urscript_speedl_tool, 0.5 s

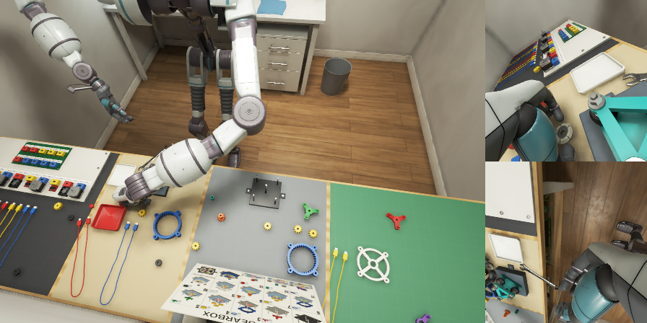R -573 851 774, 80 5 -60, -4 100 4, 22, tips 21 37 154, 30 79 154, 6 79 154. L -494 984 408, 0 100 1, 100 0 -9, 28, tips 24 -25 134, 25 -92 135, 9 -54 93. Base. Camera 984, -4 85 52, 100 4 0

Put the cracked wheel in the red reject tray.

speedl(in_tool([0.000, 0.000, 0.000, 0.00, 0.00, 0.00]), a=5) # right
rq_move(206) # right
set_thumb([0.000, 0.000, 0.000]) # right
set_index([0.000, 0.000, 0.000]) # right
set_middle([0.000, 0.000, 0.000]) # right
speedl(in_tool([0.000, 0.000, 0.000, 0.00, 0.00, 0.00]), a=5) # left
rq_move(218) # left
set_thumb([0.000, -0.015, 0.000]) # left
set_index([0.002, 0.019, -0.001]) # left
set_middle([0.000, 0.000, 0.000]) # left
set_base([0.000, 0.000, 0.000])
